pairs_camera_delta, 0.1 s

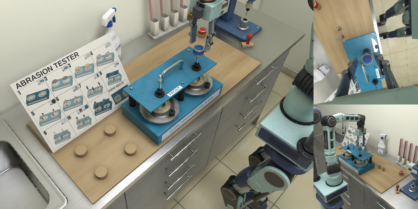R 166 -238 1121, -1 65 76, 69 55 -46, 60. Base. Camera 1002, 1 -65 -76

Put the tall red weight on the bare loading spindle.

position x=+8 y=-40 z=+15 rotation rx=+0.6 ry=-0.3 rz=-1.1
